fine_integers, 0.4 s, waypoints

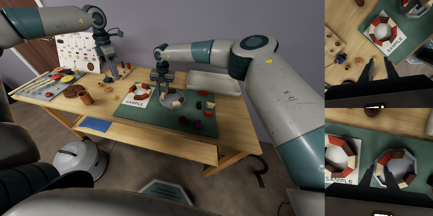R 651 126 44, -1 0 -100, -1 -100 0, 39. L 610 391 173, -1 -1 -100, -65 -76 1, 39. Camera 133 19 519, 64 13 -75, 21 -98 0
65130,12639,4389,31398,-208,-103,3872,61042,39058,17333,29413,-10787,-118,3872

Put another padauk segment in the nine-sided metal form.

65038,12388,6198,31406,-75,-107,3872,61006,38997,17391,29433,-10805,-119,3872
